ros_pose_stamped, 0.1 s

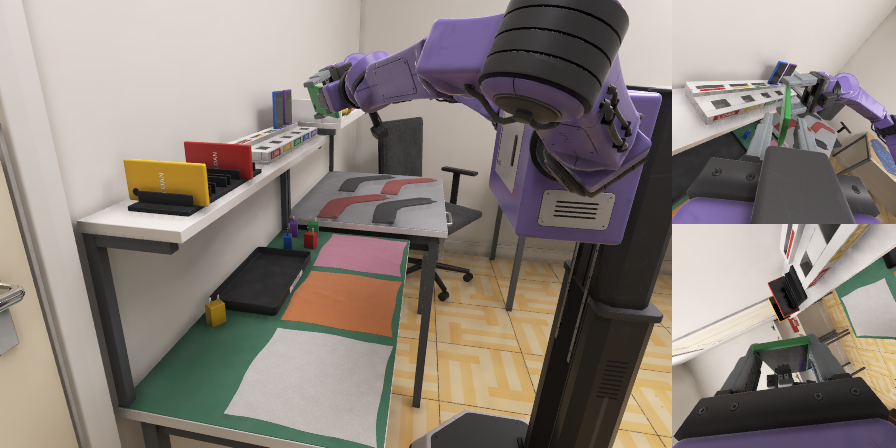R 542 -81 1187, 31 91 -28, -28 -20 -94, 64. L 488 14 1200, 51 -84 -16, -78 -53 34, 32. Base. Camera 310 873 1254, 18 -92 -35, -98 -19 2
right_pose: {position: {x: 0.5424, y: -0.0813, z: 1.1867}, orientation: {x: -0.772, y: 0.210, z: -0.041, w: 0.598}}
right_gripper: {position: 0.0637}
left_pose: {position: {x: 0.4876, y: 0.0135, z: 1.1998}, orientation: {x: 0.719, y: -0.253, z: 0.501, w: 0.411}}
left_gripper: {position: 0.0321}
base: {forward: 0.0000, left: 0.0000, turn_left: 0.000}

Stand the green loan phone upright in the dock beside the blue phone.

right_pose: {position: {x: 0.5493, y: -0.0879, z: 1.1882}, orientation: {x: -0.792, y: 0.203, z: -0.070, w: 0.572}}
right_gripper: {position: 0.0536}
left_pose: {position: {x: 0.4864, y: 0.0623, z: 1.1949}, orientation: {x: 0.732, y: -0.233, z: 0.519, w: 0.375}}
